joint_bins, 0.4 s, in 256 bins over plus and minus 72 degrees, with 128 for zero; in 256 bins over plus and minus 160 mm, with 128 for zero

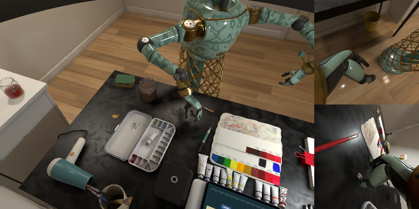R joints 76 90 92 118 -119 -40 -3, 401 -330 761, 23 -33 -91, 82 58 0, 18, tips 13 19 104, 13 63 105, 6 36 61. L joints 88 54 71 67 122 81 155, 349 267 724, -71 2 -71, -54 63 55, 17, tips 13 -19 104, 13 -60 106, 5 -36 63. Torso joints 540. Camera 816 -648 1475, -59 23 -77, 39 92 -2

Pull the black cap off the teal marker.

136 128 134 127 138 124 119 32 128 128 129 128 127 128 128 128 129 128 128 128 128 128 128 128 54 128 128 128 128 128 128 128 128 128 128
